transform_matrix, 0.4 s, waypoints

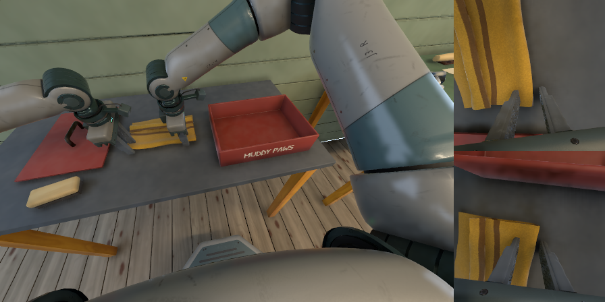R 555 72 24, 21 0 -98, -98 -3 -21, 36. L 549 273 25, 21 1 -98, -98 -3 -21, 35. Base. Camera 129 -12 458, 60 -12 -79, -18 -98 0
right matrix: 0.028 -0.978 0.205 0.555 -1.000 -0.028 0.003 0.072 0.003 -0.205 -0.979 0.024; gripper: 0.036
left matrix: 0.029 -0.978 0.208 0.549 -1.000 -0.028 0.007 0.273 -0.001 -0.208 -0.978 0.025; gripper: 0.035
base: 0.000 0.000 0.000

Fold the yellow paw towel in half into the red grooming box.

right matrix: 0.028 -0.978 0.205 0.554 -1.000 -0.028 0.004 0.059 0.002 -0.205 -0.979 0.019
left matrix: 0.028 -0.978 0.207 0.551 -1.000 -0.028 0.006 0.265 -0.001 -0.207 -0.978 0.019
